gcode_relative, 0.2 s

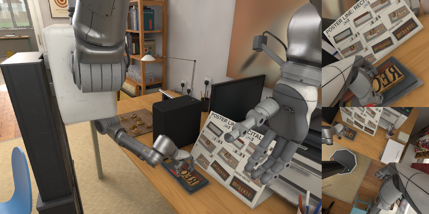R 278 -504 527, -79 1 -61, 61 0 -79, 104, tips 9 -10 133, 25 112 135, 7 113 135, -11 113 131. L 444 -17 36, 6 1 -100, -98 -20 -6, 55, tips 13 -14 134, 25 -86 135, 7 -86 135, -11 -47 60. Base. Camera 30 -735 750, 34 85 -40, 93 -37 0

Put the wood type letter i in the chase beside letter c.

T2 G91 G1 X-0.1 Y-0.4 Z8.3 A0.0 B0.0 C0.0 S58.4
T2 M100 (ring) 0.0 2.4 5.1
